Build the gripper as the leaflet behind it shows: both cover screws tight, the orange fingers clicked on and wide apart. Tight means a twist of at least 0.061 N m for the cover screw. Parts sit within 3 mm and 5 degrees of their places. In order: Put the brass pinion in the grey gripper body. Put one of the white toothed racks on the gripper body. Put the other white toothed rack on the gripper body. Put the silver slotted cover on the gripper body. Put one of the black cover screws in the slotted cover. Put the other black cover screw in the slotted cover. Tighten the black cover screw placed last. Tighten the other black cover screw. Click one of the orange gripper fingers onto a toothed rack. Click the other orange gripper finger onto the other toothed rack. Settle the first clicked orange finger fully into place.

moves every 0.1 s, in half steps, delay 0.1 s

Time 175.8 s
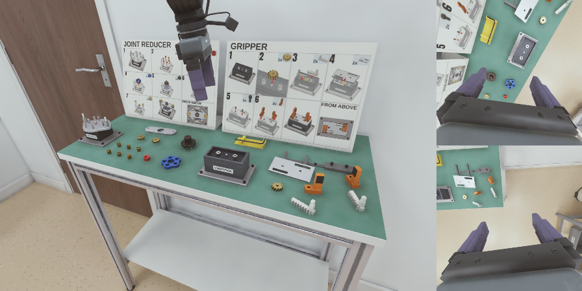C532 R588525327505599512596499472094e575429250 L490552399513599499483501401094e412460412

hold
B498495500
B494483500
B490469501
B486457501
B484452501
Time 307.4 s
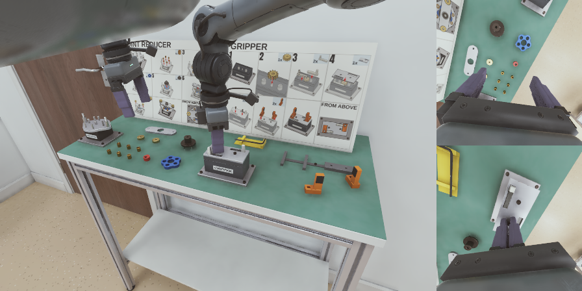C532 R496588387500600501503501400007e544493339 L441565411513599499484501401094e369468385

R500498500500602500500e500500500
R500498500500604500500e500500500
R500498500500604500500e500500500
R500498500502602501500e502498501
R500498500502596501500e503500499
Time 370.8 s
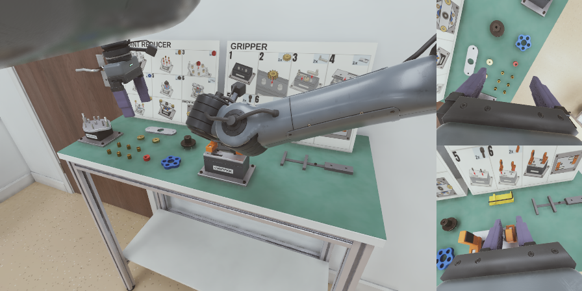C532 R513581387534564569591494460031e568518310 L441565411513599499484501401094e369468385

R478440475502500501540
R467434466501500503536
R454438456502500504500e490458545
R448448446502500504500e479452555
R448462446501500503500e472462548
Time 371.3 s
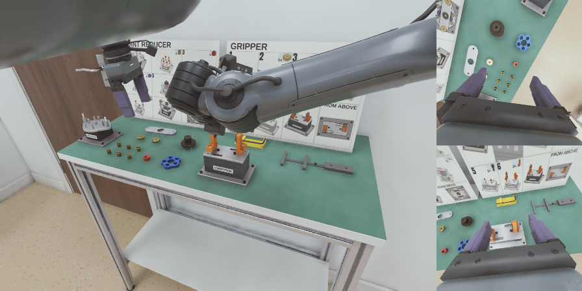C532 R505565379533564570592497460080e570509317 L441565411513599499484501401094e369468385

R452476451501502503500e468476539
R461492460501502503500e467486532
R471502471501500503500
R484502484
hold
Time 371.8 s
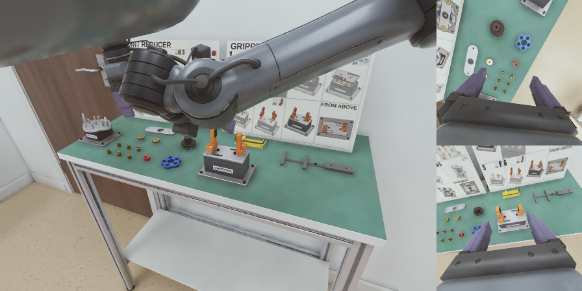C532 R494559367531564571592500460080e562502327 L440565411513599499484501401094e369468385

hold
hold
hold
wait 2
R499508518499500502460
R496516537497500501460
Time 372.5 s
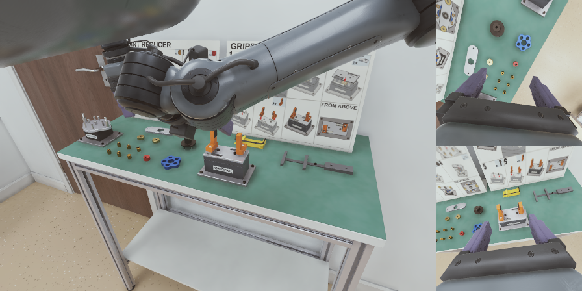C532 R493559367531564570592501460080e561502327 L441565411513599499484501401094e369468385

R496524554495500501460
R495532567495500501460
R498540566496500502470
R496544558496500502500
R498546538
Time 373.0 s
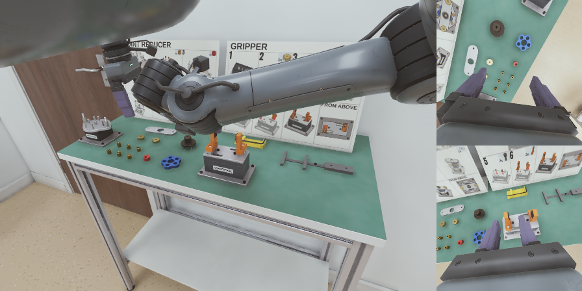C532 R492568383530568567591500459037e559516319 L441565411513599499484501401094e369468385

R498546520
R499542509
R498538503
R499530502
R500524500
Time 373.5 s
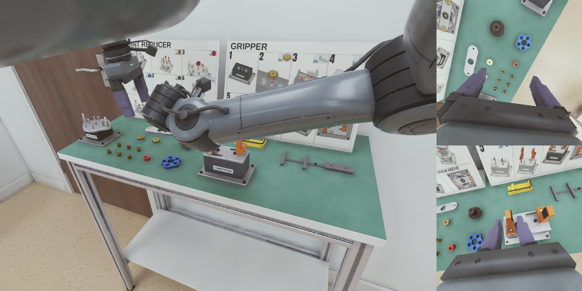C532 R492580387530568567591500459034e554524314 L441565411513599499484501401094e369468385

R501516498
R498510499
hold
R500502500
R500500500500500500466
